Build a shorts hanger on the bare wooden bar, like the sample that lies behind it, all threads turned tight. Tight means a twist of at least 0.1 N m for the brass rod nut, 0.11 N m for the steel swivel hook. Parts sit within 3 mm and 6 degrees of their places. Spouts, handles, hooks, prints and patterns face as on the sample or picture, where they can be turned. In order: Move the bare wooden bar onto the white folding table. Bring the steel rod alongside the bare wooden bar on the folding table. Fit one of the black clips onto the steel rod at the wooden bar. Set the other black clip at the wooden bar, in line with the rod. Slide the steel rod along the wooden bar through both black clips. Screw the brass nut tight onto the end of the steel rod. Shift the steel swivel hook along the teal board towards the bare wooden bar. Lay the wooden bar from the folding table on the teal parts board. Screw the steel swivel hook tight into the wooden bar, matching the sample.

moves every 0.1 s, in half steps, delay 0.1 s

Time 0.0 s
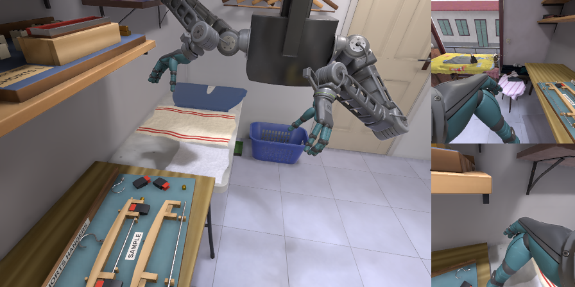C534 R453576458468588465423497564096t515488623i521606624m504606625r487607622e448504531 L567596406447584492481498598096t515512623i521394624m504394625r487393622e665603448

hold
R500502500
R504506500498502496500
R511516499497502488500e496506502
R518528496494504478500e493510503
R525540497491508471500e491516504
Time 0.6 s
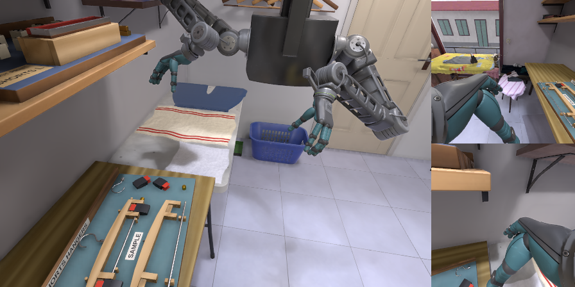C534 R455578458472589464424502564096t515488623i521606624m504606625r487607622e448505531 L567596406447584492481498598096t515512623i521394624m504394625r487393622e665603448

R535548495489512466500e486522504
R548552494487516457500e485526505
R564558491484520446500e481534506
R500500500500500500500
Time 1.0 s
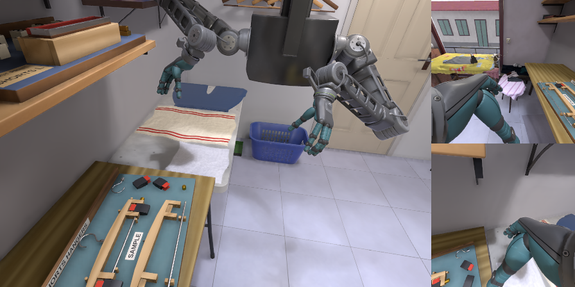C534 R460584457483590461428516568096t515488623i521606624m504606625r487607622e447507532 L567596406447584492481498598096t515512623i521394624m504394625r487393622e666603448

R502500499
hold
hold
hold
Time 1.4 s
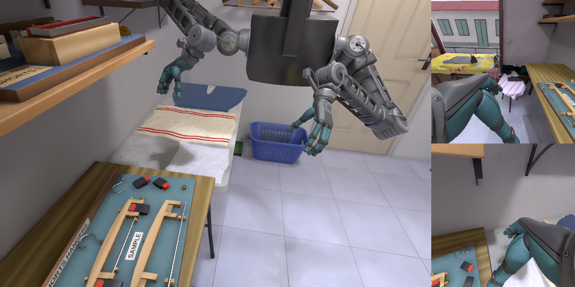C534 R459584457482590461428515568096t515488623i521606624m504606625r487607622e447507531 L567597406447584492481498598096t515512623i521394624m504394625r487393622e665603448

R500500500500500500500e506492499
Re513482499
Re519472498
Re516476497 L500498500
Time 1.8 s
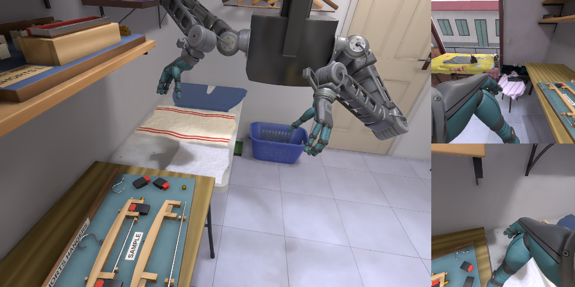C534 R459584457482590461428515568096t515488623i521606624m504606625r487607622e448505531 L567596406447584492481498598096t515512623i521394624m504394625r487393622e665603448

R500500500
hold
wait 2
R500500500 B500500499
B500500494
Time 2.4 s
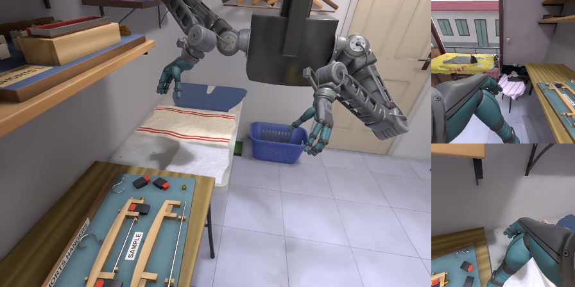C534 R459584457482590461428515568096t515488623i521606624m504606625r487607622e450502531 L567596406447584492481498598096t515512623i521394624m504394625r487393622e665603448

B500500485
B500500476
B500500467
B500500458
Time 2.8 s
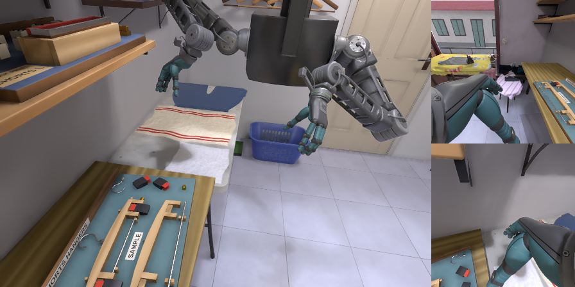C534 R456584463481590462432515572096t515488623i521606624m504606625r487607622e450502536 L562596407447584494486498599096t515512623i521394624m504394625r487393622e662603444

B500500450
B500500442
B500500436
B500500430
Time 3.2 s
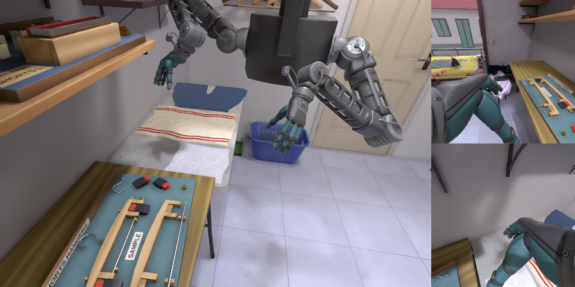C534 R449584481475590465443515581096t515488623i521606624m504606625r487607622e453502553 L545596410446584502501498600096t515512623i521394624m504394625r487393622e651603434

B500500425
B500500420
B500500417
B500500414
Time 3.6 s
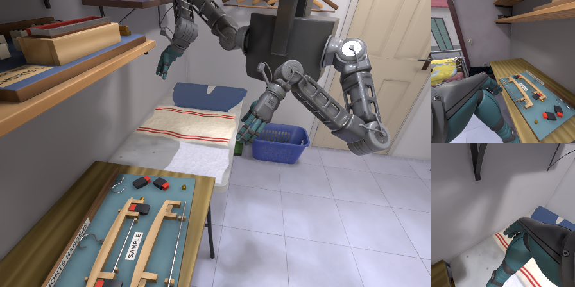C534 R442584514468590472465516592096t515488623i521606624m504606625r487607622e465503585 L518596422449584515525498597096t515512623i521394624m504394625r487393622e624603417

B500500413
B500500412
B500500413
B500500414
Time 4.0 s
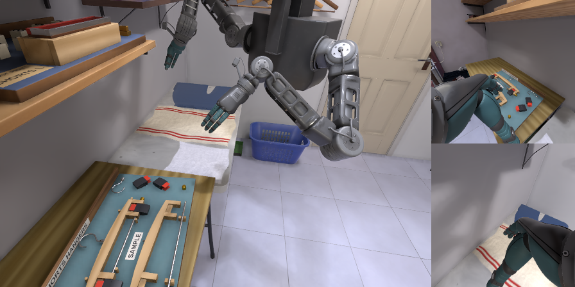C534 R444584548462590481488516598096t515488623i521606624m504606625r487607622e484503611 L495596440454584528548498588096t515512623i521394624m504394625r487393622e596603409

B500500417
B500500421
B500500425
B500500430
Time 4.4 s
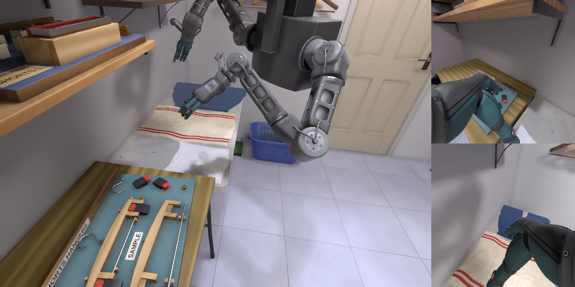C534 R453584577458590490511516598096t515488623i521606624m504606625r487607622e506503630 L478596461461584537567498574096t515512623i521394624m504394625r487393622e570603408

B500500436
B500500443
B500500451
B500500459
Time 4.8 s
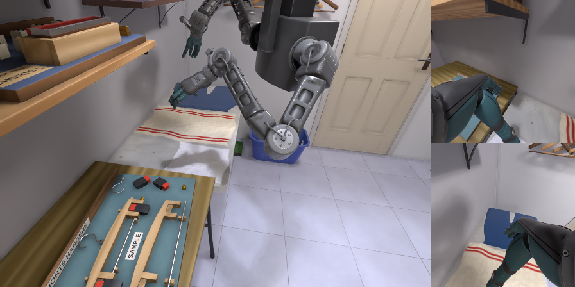C534 R464584597457590497527516595096t515488623i521606624m504606625r487607622e525503640 L469596478468584543578498562096t515512623i521394624m504394625r487393622e551603410

B500500467
B500500476
B500500485
hold
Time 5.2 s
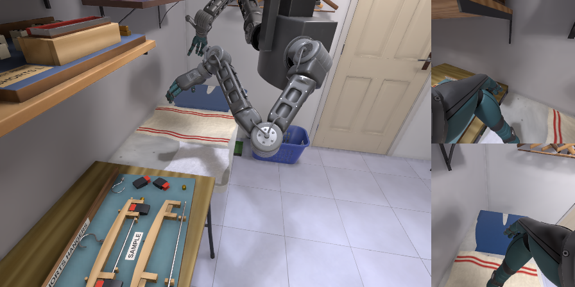C534 R469584605457590501534515593096t515488623i521606624m504606625r487607622e533502643 L466596486471584545583498556096t515512623i521394624m504394625r487393622e543603412

hold
hold
hold
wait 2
R502506495496502500500
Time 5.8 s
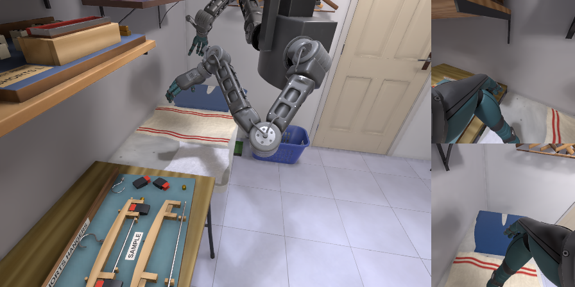C534 R470584606457590501534515593096t515488623i521606624m504606625r487607622e534502644 L466596487472584546583498556096t515512623i521394624m504394625r487393622e542603413

R503516488487506500500e501508506
R507526477477508497500e500512509
R509532467468512497500e500518513
R510538454459518497500e499524516
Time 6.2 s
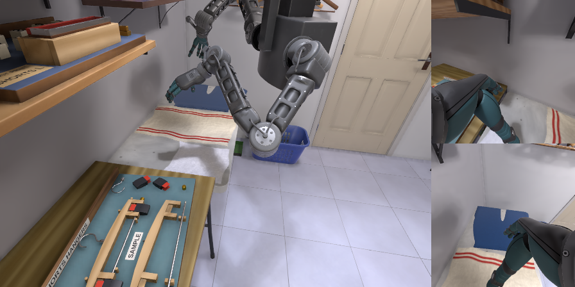C534 R471588602458591493539525589096t515488623i521606624m504606625r487607622e534505646 L466596487472584546583498556096t515512623i521394624m504394625r487393622e542603413

R513542441451524494500e498530519
R514542430444528493500e498536521
R513538417437534492500e498540525
R510530405429542489500e496544526
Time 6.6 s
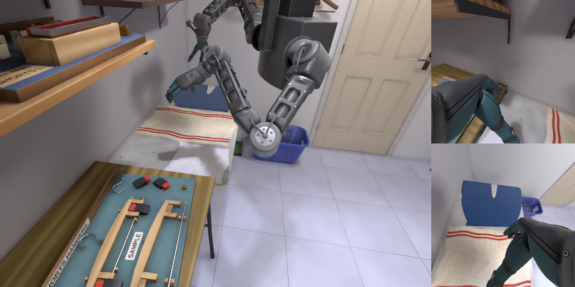C534 R473596589458585468554551566096t515488623i521606624m504606625r487607622e533512650 L466596487472584546583498556096t515512623i521394624m504394625r487393622e542603413

R505518396424550487500e496550526
R498504391421556481500e496556526
R490490390419562476500e493560523
R477476396416568470500e492564521
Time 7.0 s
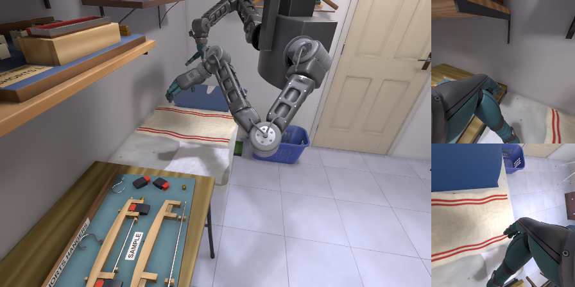C534 R474598566450566444576565509096t515488623i521606624m504606625r487607622e532522654 L466596487472584546583498556096t515512623i521394624m504394625r487393622e542603413

R463466405415574464500e492564521
R452460419417578459500
R440460435420580451500
R431466455421580444500
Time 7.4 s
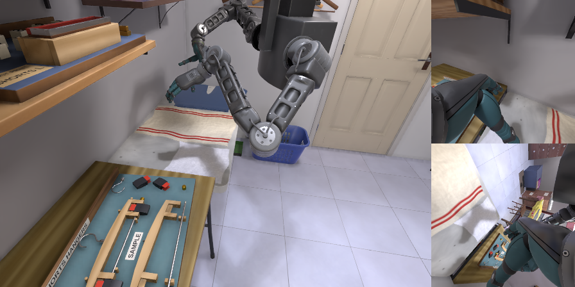C534 R465590548434548442574528439096t515488623i521606624m504606625r487607622e530536658 L466596487472584546583498556096t515512623i521394624m504394625r487393622e542603413

R423478471425580437500
R422494487432580432500
R425514499437578430500
R433536507443576427500
